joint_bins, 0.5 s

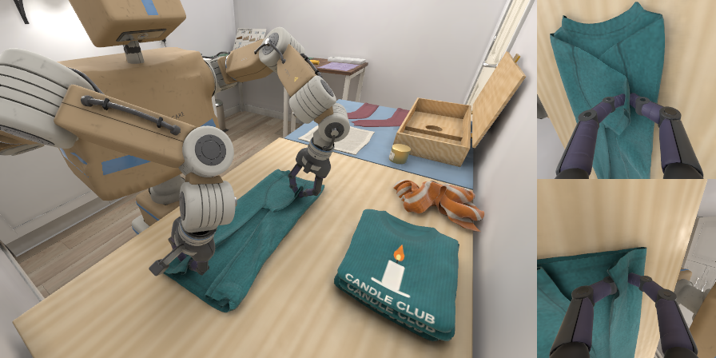R joints 117 1 -136 72 -70 60 -33, 369 -180 30, -47 -3 -88, -88 -5 47, 0, tips 0 -9 144, 0 7 145. L joints 116 -4 -139 58 -66 60 -29, 439 160 33, -30 -2 -95, 95 5 -30, 0, tips 0 9 144, 0 -5 145. Torso joints 371. Base. Camera 718 -332 468, -51 64 -57, 79 61 -1

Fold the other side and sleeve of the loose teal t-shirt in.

133 155 159 166 133 79 160 20 128 100 139 128 163 145 130 139 146 144 128 98 139 20 128 157 139 128 91 147 128 128 128 128
